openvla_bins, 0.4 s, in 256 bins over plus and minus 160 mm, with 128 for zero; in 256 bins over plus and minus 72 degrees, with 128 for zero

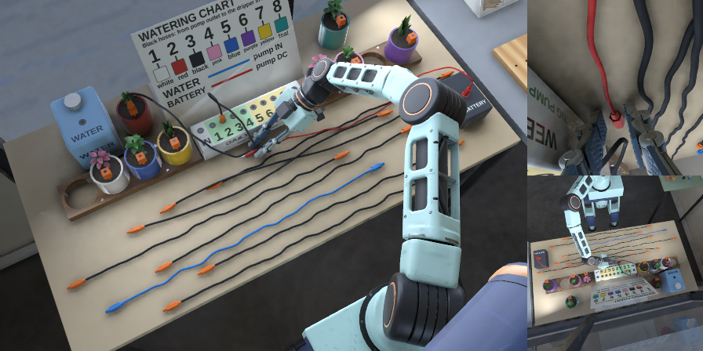R -13 -80 1318, -62 59 52, 47 81 -35, 24. Base. Camera 1200, -1 -40 -92

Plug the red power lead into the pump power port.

120 132 127 128 128 128 45 128 128 128
